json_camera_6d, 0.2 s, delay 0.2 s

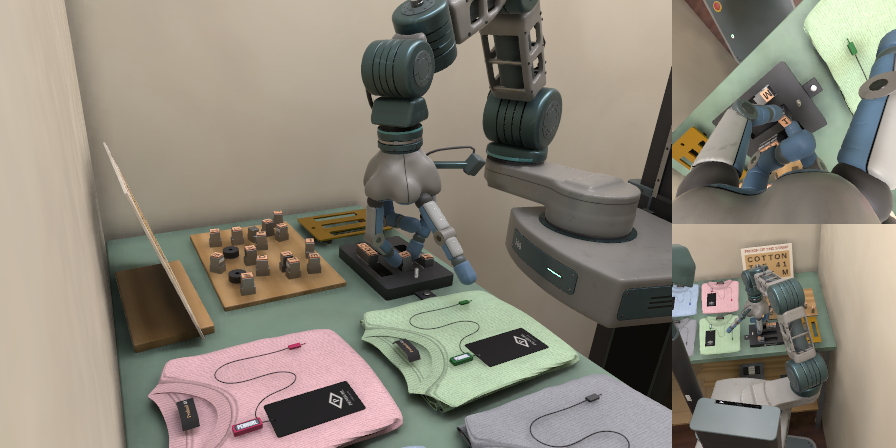R 100 41 721, 9 90 42, -84 29 -45, 13, tips 0 -16 158, 126 0 136, 0 16 158, 23 0 98. Base. Camera 353, 2 -93 -37
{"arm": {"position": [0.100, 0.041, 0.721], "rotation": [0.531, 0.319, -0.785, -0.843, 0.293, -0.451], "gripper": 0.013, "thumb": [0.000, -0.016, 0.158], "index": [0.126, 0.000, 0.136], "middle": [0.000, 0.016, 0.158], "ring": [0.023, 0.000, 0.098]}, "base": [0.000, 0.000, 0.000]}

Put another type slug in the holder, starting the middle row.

{"arm": {"position": [0.104, 0.045, 0.724], "rotation": [0.531, 0.289, -0.797, -0.847, 0.214, -0.487], "gripper": 0.000, "thumb": [0.000, -0.013, 0.157], "index": [0.126, 0.000, 0.136], "middle": [0.000, 0.011, 0.156], "ring": [0.023, 0.000, 0.098]}, "base": [0.000, 0.000, 0.000]}
